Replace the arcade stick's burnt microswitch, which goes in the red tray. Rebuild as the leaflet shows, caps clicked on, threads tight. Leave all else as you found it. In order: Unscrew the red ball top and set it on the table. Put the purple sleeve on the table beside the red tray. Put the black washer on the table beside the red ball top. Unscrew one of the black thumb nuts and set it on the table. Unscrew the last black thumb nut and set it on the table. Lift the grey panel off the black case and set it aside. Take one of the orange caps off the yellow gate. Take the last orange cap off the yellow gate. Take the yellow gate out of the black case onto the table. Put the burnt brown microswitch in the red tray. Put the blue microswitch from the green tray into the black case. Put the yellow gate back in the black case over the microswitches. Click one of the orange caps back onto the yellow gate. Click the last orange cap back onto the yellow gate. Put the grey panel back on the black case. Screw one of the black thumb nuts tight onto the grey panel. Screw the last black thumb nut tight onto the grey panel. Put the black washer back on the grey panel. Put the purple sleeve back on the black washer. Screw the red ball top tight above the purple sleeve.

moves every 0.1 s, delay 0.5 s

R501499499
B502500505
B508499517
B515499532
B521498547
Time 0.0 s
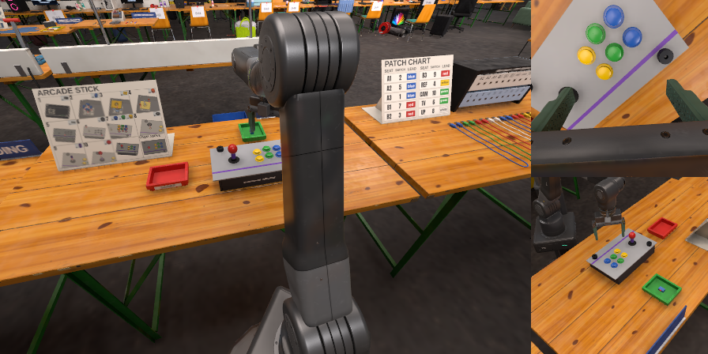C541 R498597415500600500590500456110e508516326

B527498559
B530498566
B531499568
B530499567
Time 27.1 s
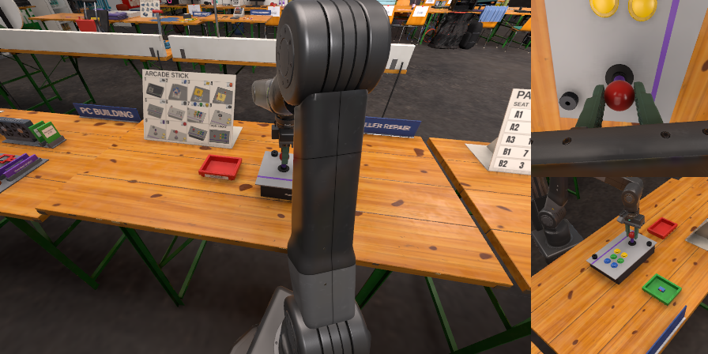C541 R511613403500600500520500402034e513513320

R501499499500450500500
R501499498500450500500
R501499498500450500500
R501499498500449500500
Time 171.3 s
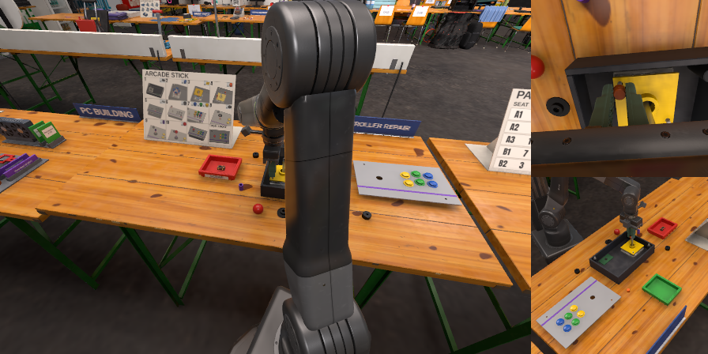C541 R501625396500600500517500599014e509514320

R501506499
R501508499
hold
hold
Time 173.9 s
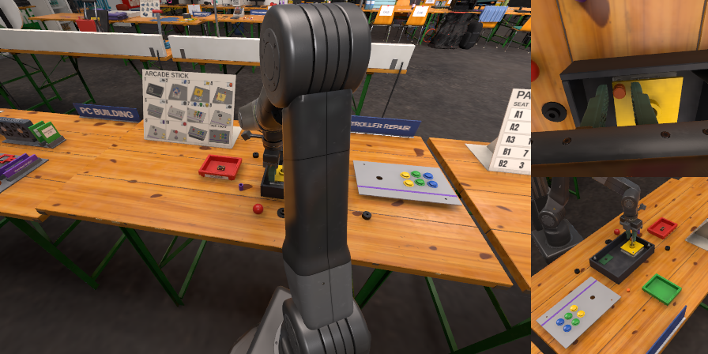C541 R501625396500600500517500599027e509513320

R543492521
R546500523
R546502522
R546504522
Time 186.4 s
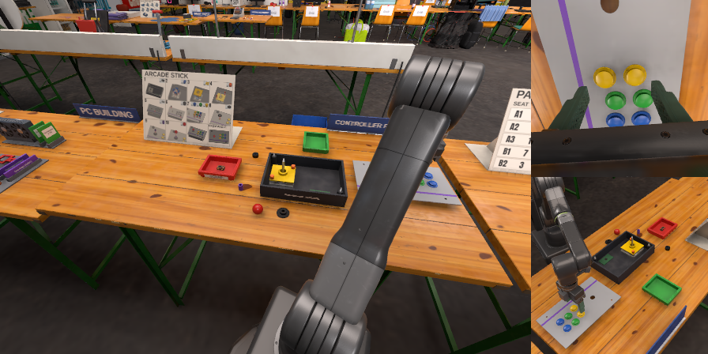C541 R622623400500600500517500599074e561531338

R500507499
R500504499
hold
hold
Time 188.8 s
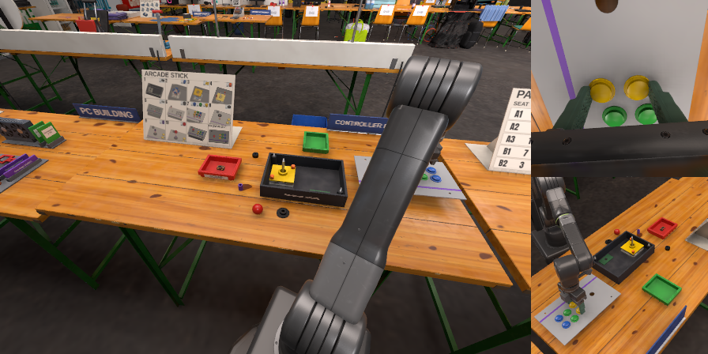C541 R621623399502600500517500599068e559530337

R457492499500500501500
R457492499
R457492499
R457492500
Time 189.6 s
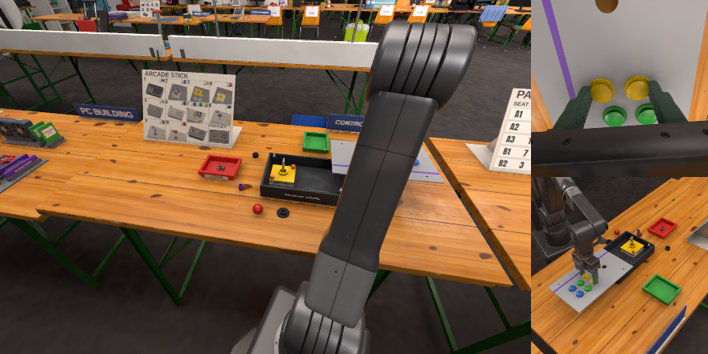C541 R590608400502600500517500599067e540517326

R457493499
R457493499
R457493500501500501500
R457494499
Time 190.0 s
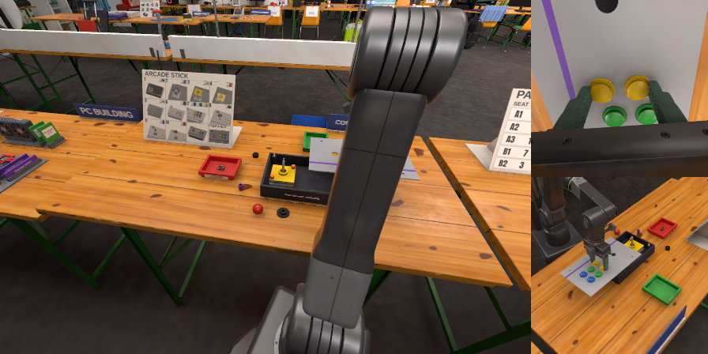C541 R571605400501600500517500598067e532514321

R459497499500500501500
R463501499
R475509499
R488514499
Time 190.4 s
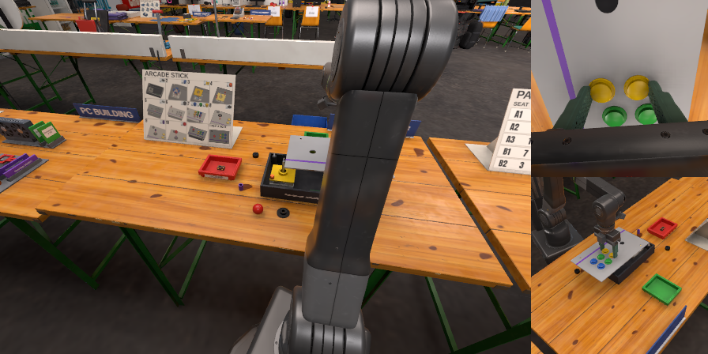C541 R552603400501600500517500598067e525512316

R497510499
hold
hold
R500498499
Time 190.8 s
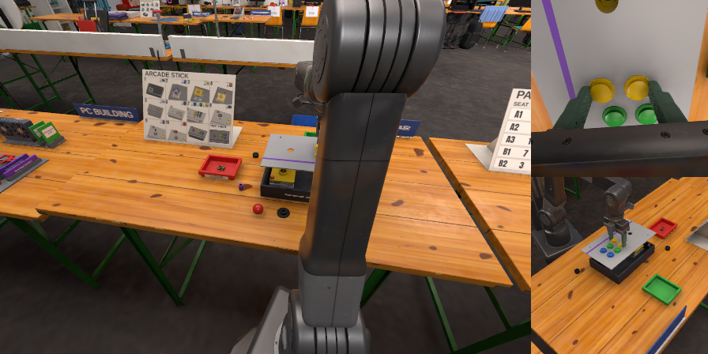C541 R536603400501600500518500598067e521511315

hold
hold
hold
R500500499500500501500
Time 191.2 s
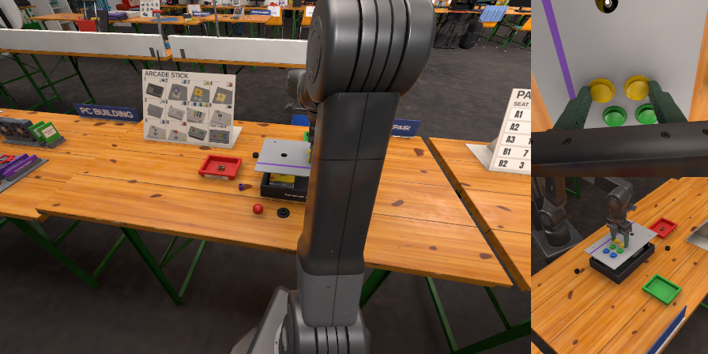C541 R534607400500600500518500598067e520511316

R500502499501500502500
R500503499
R500503498500500501500
R500504499
R501504499
R500504498
R500504498
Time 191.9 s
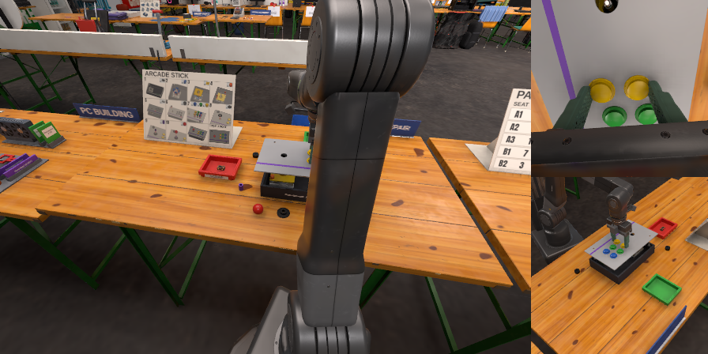C541 R534608400499600501518500598067e521511316

R500504499
R500503499
R500503499
R500504499
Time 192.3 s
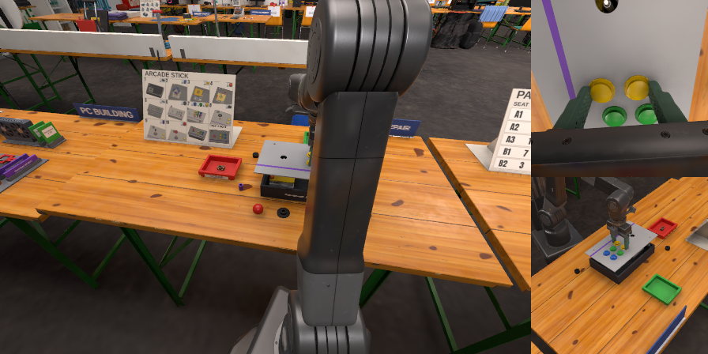C541 R534611400498600500518500598067e521512317

R500504499
R500504499
R500504498
R501504498
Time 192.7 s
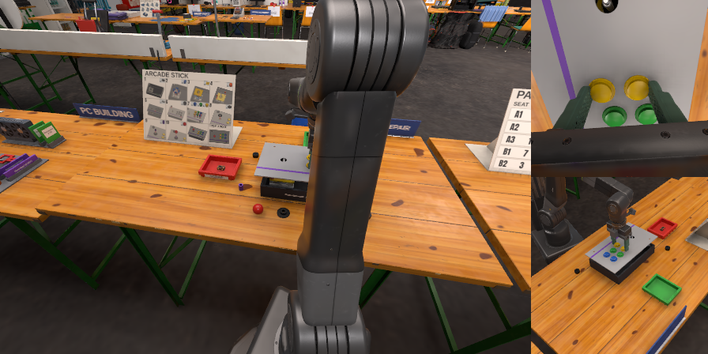C541 R534613400498600500518500598067e521512318

R501503499
R500503499
R500504499
R500504499
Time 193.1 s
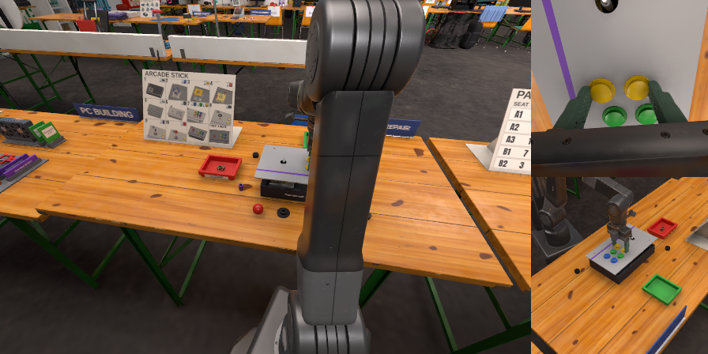C541 R534616400498600500518500598067e521513320

R500503499
R500503499
R500504499
R500504499
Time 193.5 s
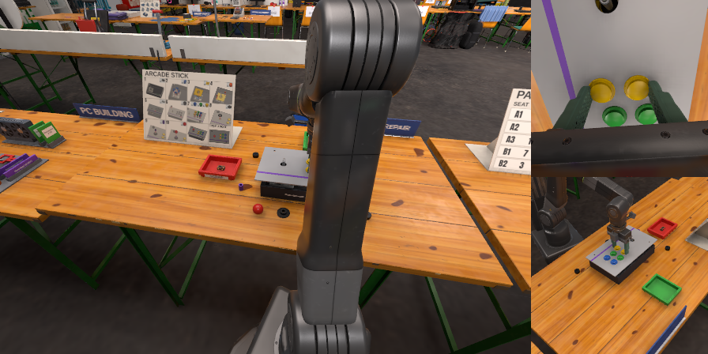C541 R534618400498600500518500598067e521513321

R500504498
R500504498
R500504499
R500504499
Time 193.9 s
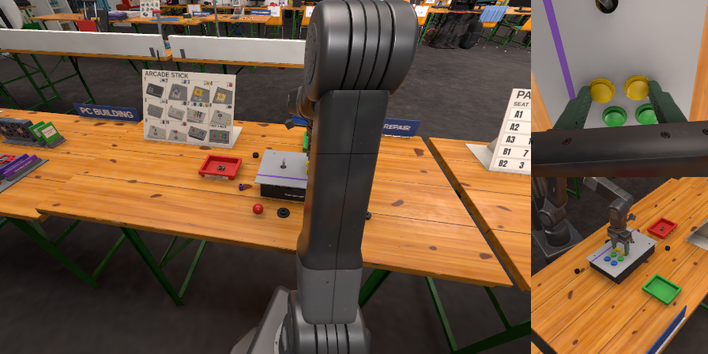C541 R534621400499600500518500598067e520514322

R500499499
hold
hold
hold
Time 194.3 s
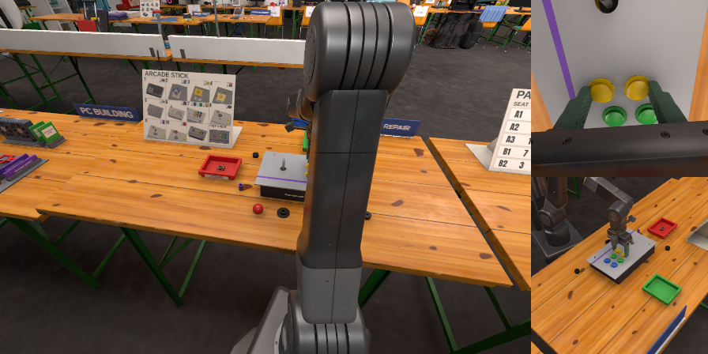C541 R534623400498600500517500598067e521514323

hold
hold
hold
R500499499500500500514
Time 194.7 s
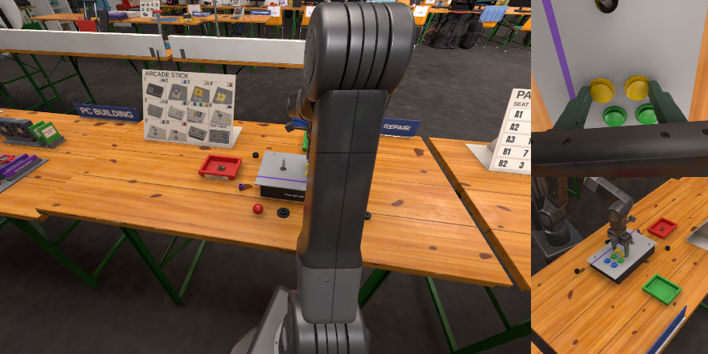C541 R534623400498600500517500598067e521514323

R499499499500500500507
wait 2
R500500499500500500495
R501500499
R501498499
R501489499
R501480498500500500495
R507481492500503500500
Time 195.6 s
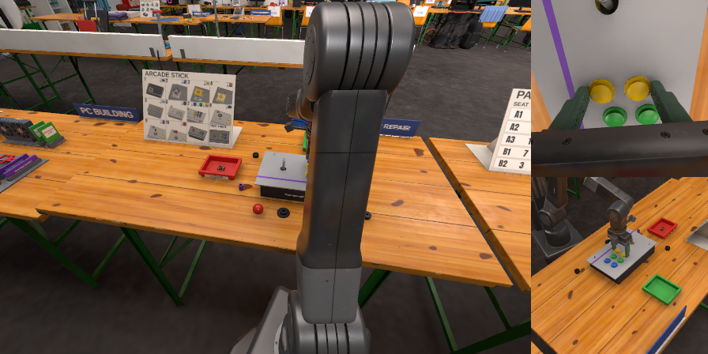C541 R534623400498600500517500598074e520514323

R515488485501506500500
R525495476500508500500
R532498468499511500495
R536499465500513499500
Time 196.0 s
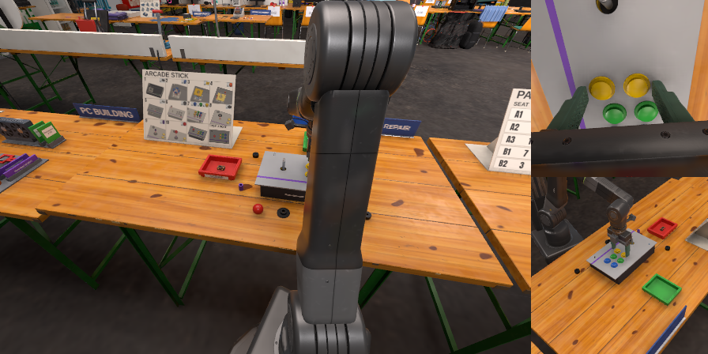C541 R534618400498600500517500598076e521513321

R538500464500513499495
R538500463499514499500
R538500463499514499495
R538502464500514499500
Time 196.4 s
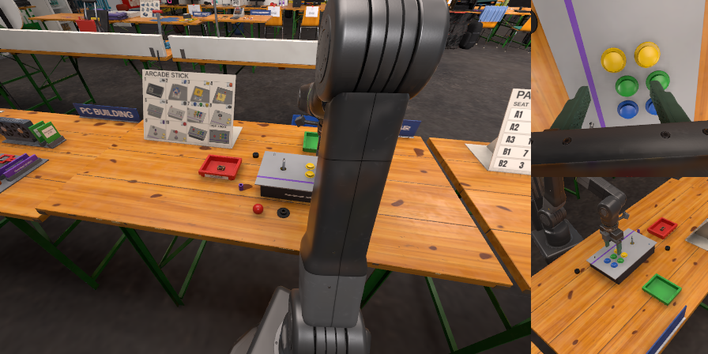C541 R544615390498600500530500596066e524510313

R536506466500514499495
R528515473499510499500
R519522481499506499495
R511525490
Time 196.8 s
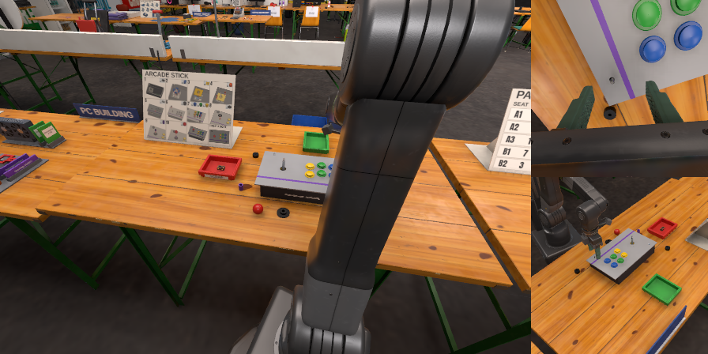C541 R561615375499600500549500587056e527508304

R505523495500501500495
R501514498
R500504499500500500497
hold
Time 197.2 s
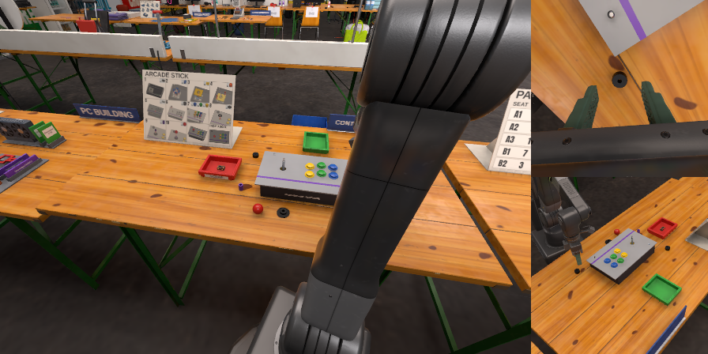C541 R573622363500600500562500579046e530508302

hold
R499508500
R499516500
R500517500
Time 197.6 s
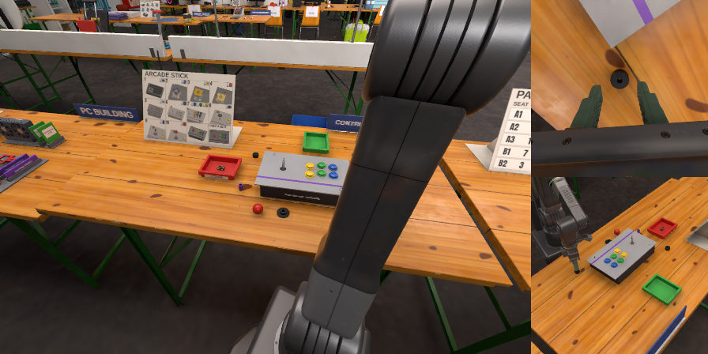C541 R575628362499600500562500578038e533509306

R500515499
R499512499
R499509499
R500505500
hold
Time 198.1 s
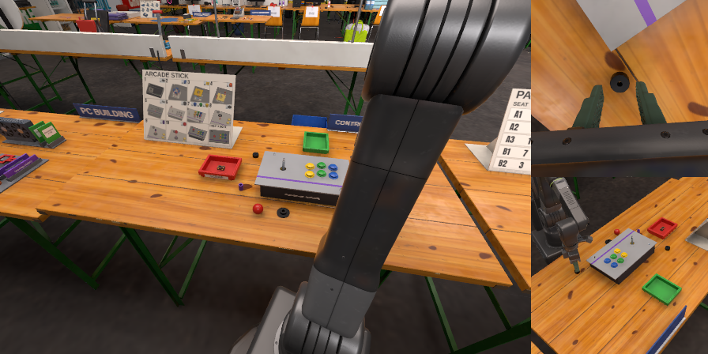C541 R574633362499600500562500578038e534510310

hold
R499499499500500500477
hold
hold
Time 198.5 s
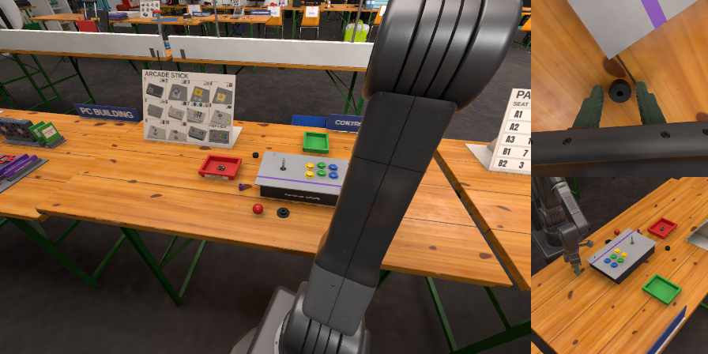C541 R574637362499600500562500578038e535511313

hold
hold
hold
hold
hold
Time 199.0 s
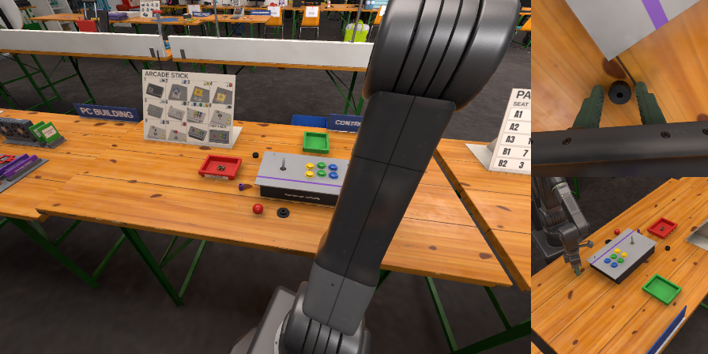C541 R574638362499600500562500578025e535511313

R500488499
R500476500
R499465500
R497459501500499500500
R492460504500491500500
R487467508500481500500
R484476511500469500500
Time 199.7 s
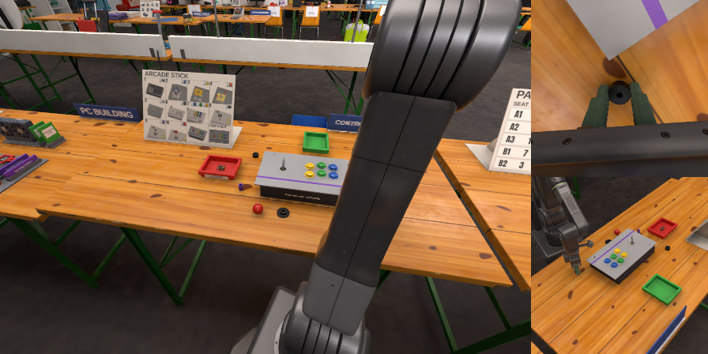C541 R574634362499600500562500578025e534510309

R483484511500460500500
R481489512500456500500
R479490513500456500500
R478491513500456500500
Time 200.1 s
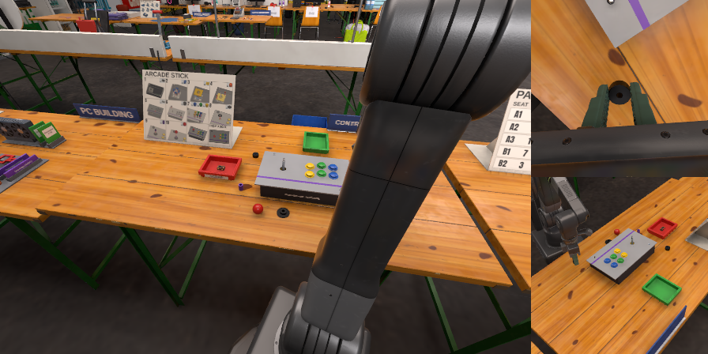C541 R572618364500600500554500584025e529507299

R479493513500456500500
R483497511501460501500
R487502508500468501500
R491509505500482500500
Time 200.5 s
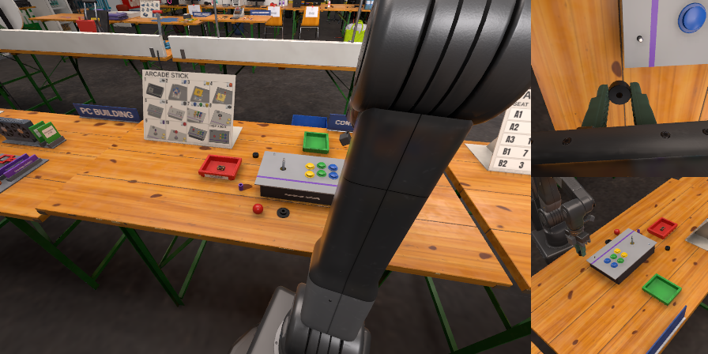C541 R564611369500600500497500600025e526507297

R494514504500494500500
R497510502
hold
R500499499501500500500
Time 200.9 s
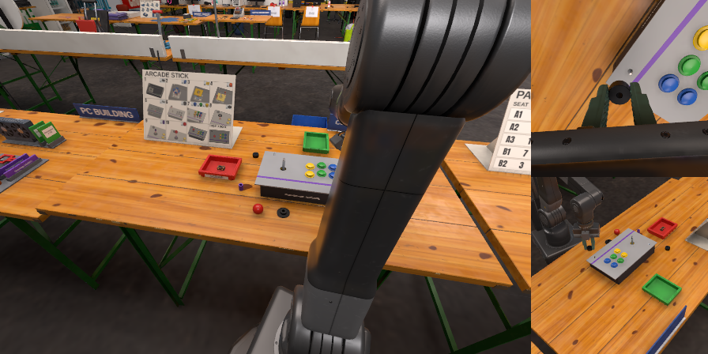C541 R556609374500600500439500579025e525507299

hold
R501501499
R503507501
R504512503
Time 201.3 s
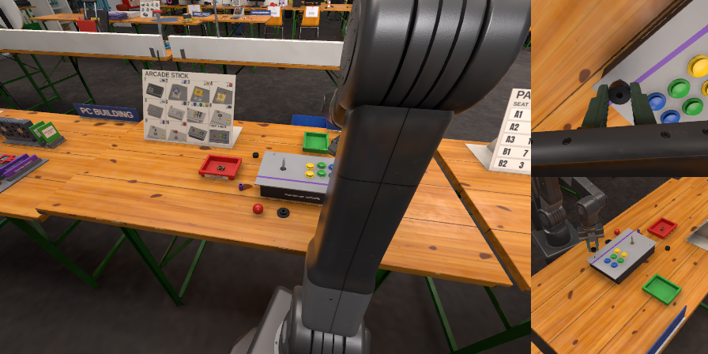C541 R554613375500600500431500573025e525507301

R503514502
R501513500
R500510500
R500507500
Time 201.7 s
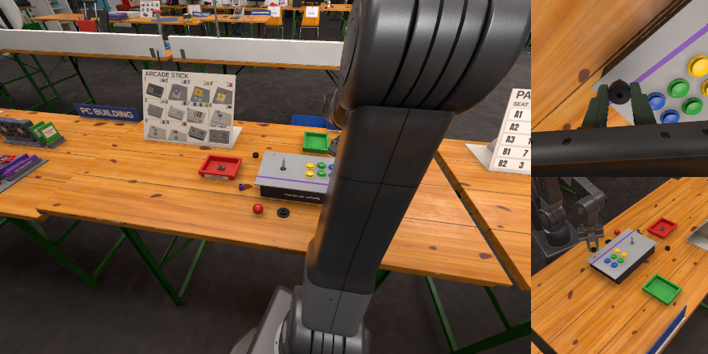C541 R554614376500600500431500572025e525508302

R500506499
R500505499
hold
hold
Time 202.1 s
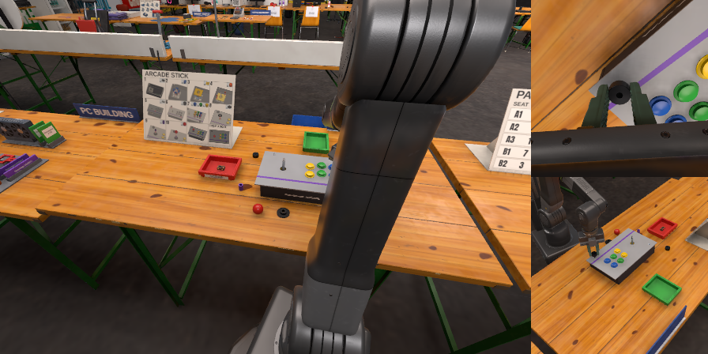C541 R555619376500600500431500573025e526508306

R500501499500522500500
R500501499500544500500
R500501499500552500500
R500501499500553500500
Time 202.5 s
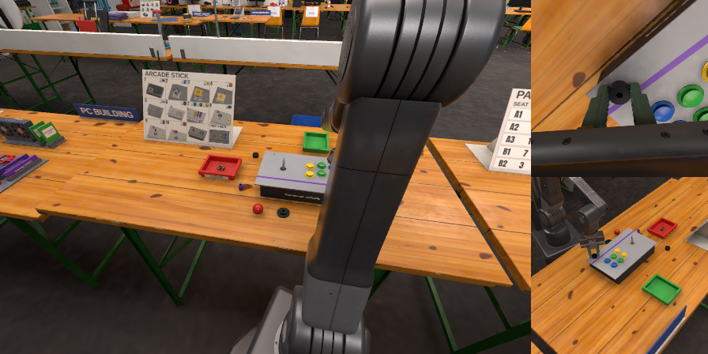C541 R555622376500600500431500572025e526509307

R500501499500553500500
R500501499500553500500
R500501499500553500500
R500501499500552500500
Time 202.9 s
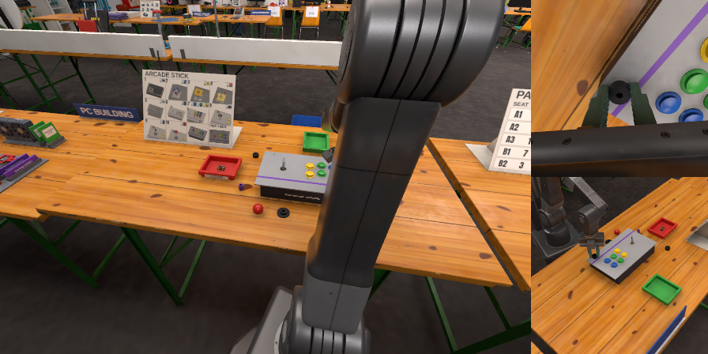C541 R555622376500600500467500594025e526509307

R500501498500552500500
R500501498500553500500
R500501498500553500500
R500501498500553500500
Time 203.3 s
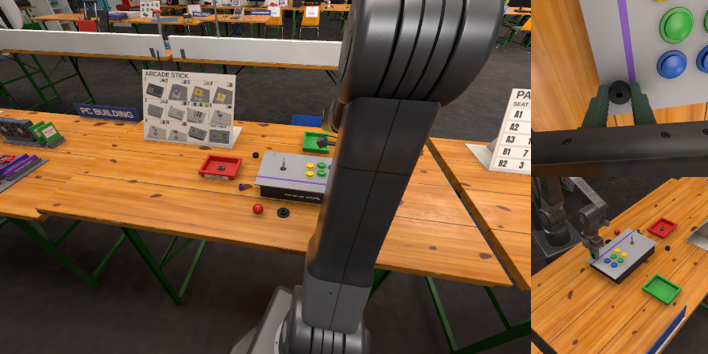C541 R555622377500600500544500590025e526509307

R499501498500553500500
R499501498500553500500
R499501498500553501500
R499501498500553501500
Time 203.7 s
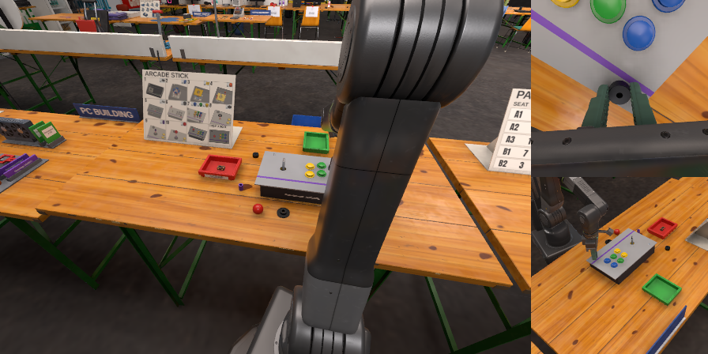C541 R555622377500600500595500532025e526509307

R499501498500553500500
R499501498500553500500
R499501498500553501500
R499501499500553501500
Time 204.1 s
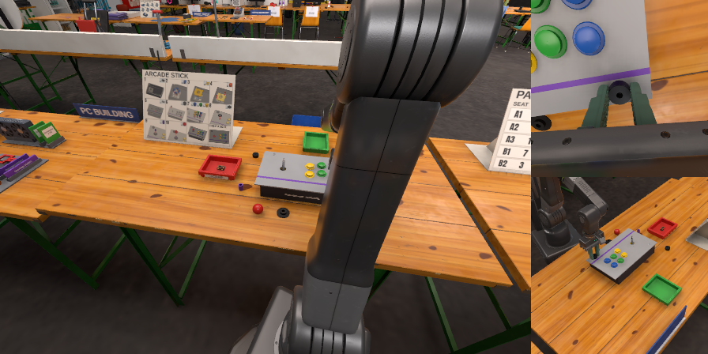C541 R555622377500600500589500455025e526509308

R499501499500553500500
R499501499500553500500
R499501499500553500500
R499501499500549500515
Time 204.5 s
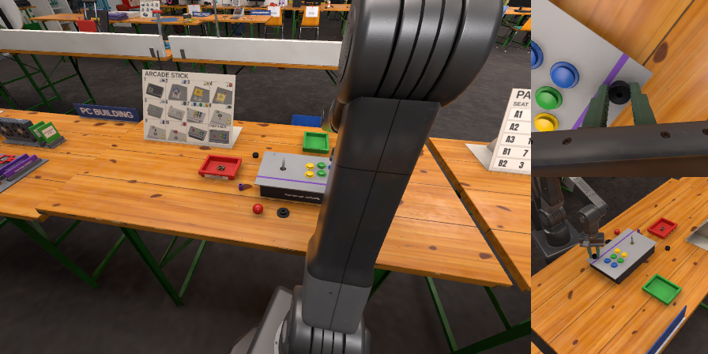C541 R555622377500600500531500405025e526509308

R499501499500532500510
R499501499500514500500
hold
R499501500500501500500
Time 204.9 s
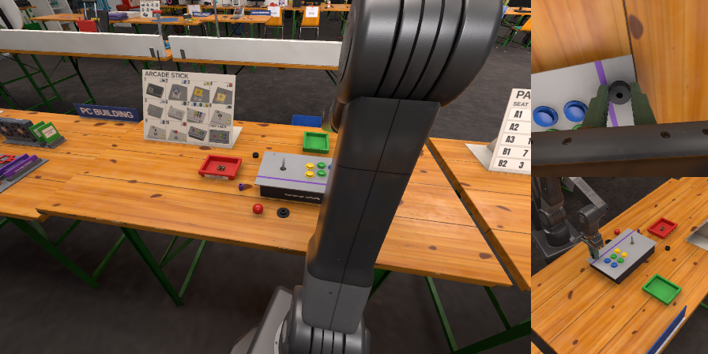C541 R555622377500600500453500411025e526509308

hold
R500499499
hold
hold
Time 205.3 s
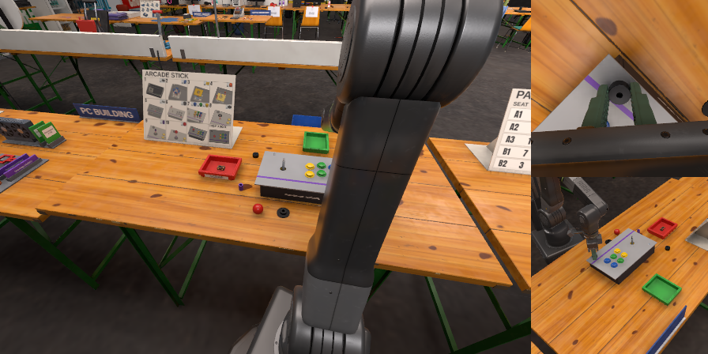C541 R555622376500600500423500436040e526509308

hold
R500499500501478500500
R500499500501455500500
R500500499500446500500
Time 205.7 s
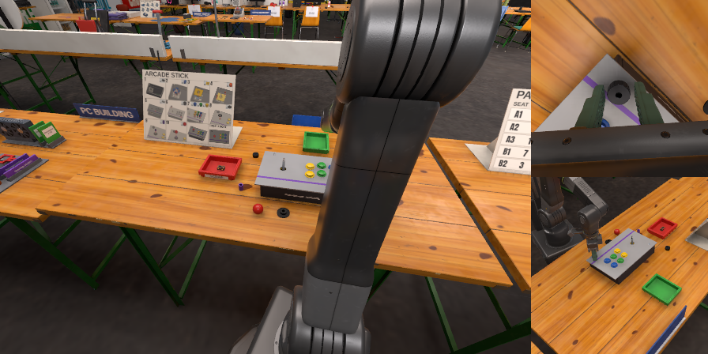C541 R555622376500600500423500437035e526509308

R500500499500446500500
R500500499500446500500
R500499499500446500500
R500500499500446500500
R500500500500446500500
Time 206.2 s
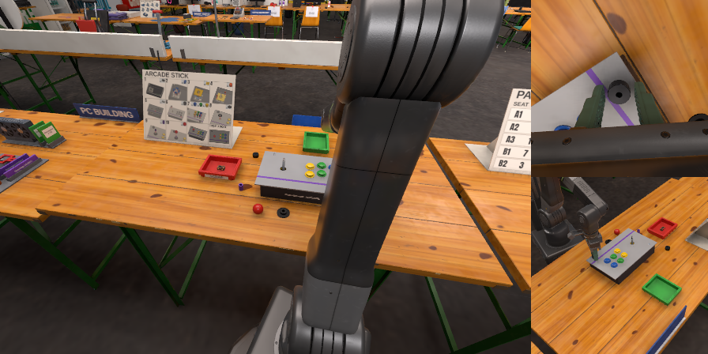C541 R555622377500600501457500410035e526509308

R500500500500446500500
R500499499500446500500
R500499499500446499500
R500499499500446499500
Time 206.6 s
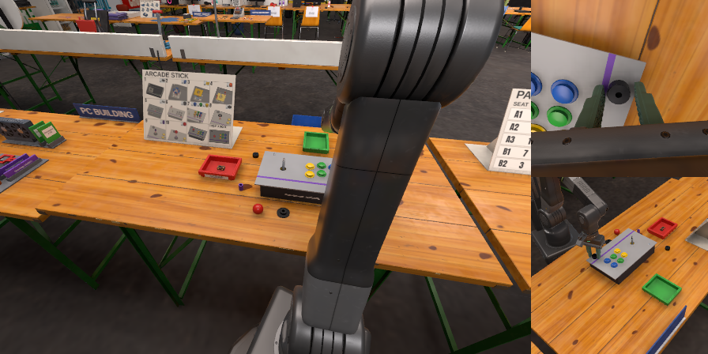C541 R555622376500600500537500407035e526509307

R499500499500445500500
R500500499500445500500
R500500500500446500500
R500499500500446500500
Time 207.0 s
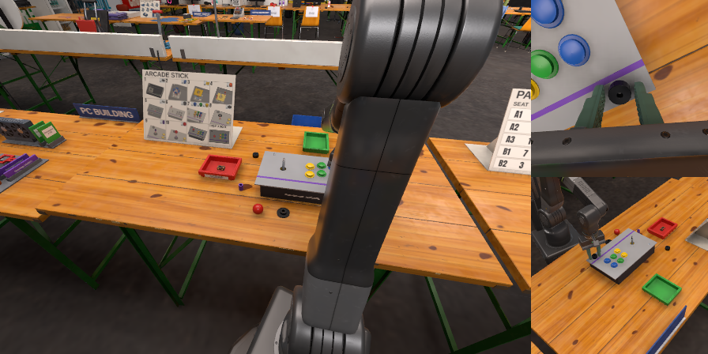C541 R555622376500600500593500463035e526509308

R500499499500446500500
R500500499500446500500
R500500499500446500500
R500500500500446500500
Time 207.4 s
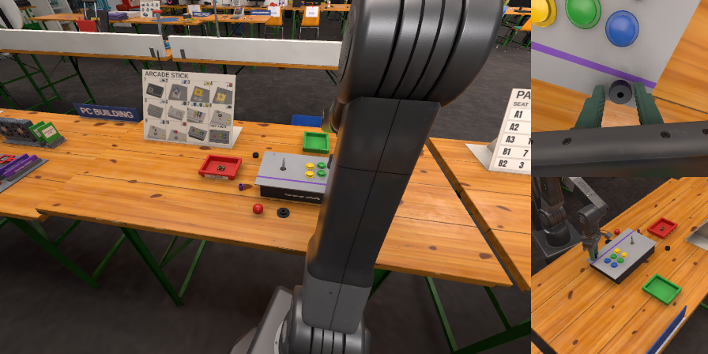C541 R555622376500600500590500544035e526509308

R500499499501446500500
R500499499501446500500
R500499499500446500500
R500500500500449500480
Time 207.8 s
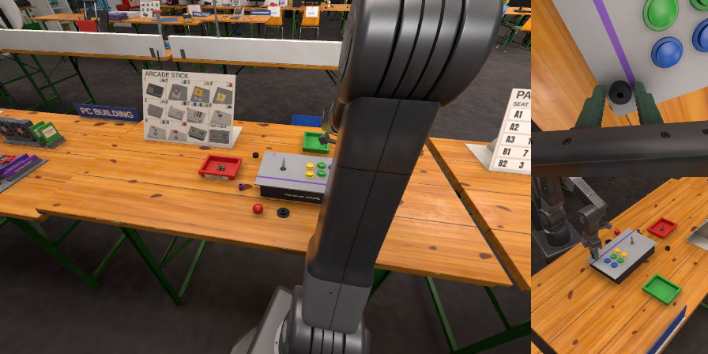C541 R555622376500600500529500596035e526509308

R500500500500467500500
R500500499500487500500
R500500499500497500500
hold
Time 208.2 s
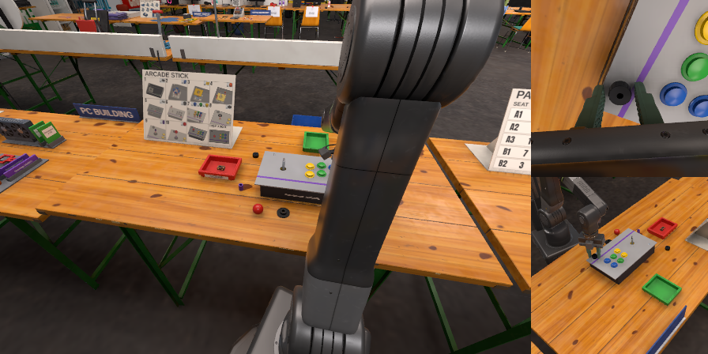C541 R555622376500600500449500586035e526509308

hold
hold
hold
R500499499500522500500
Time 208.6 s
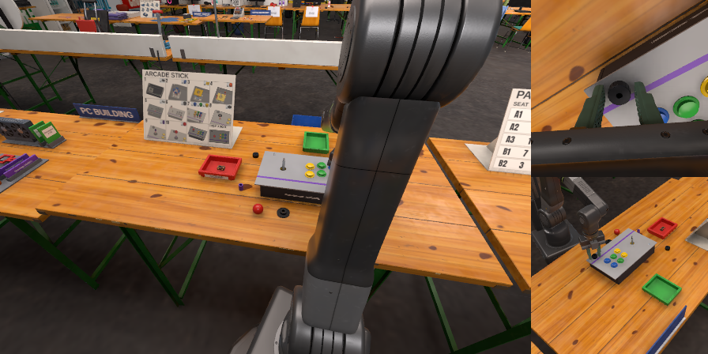C541 R555622376500600500419500559027e526509308

R500499499500545500500
R500499499500554500500
R500499499500554500500
R500499499500554500500
R500499499500554500500
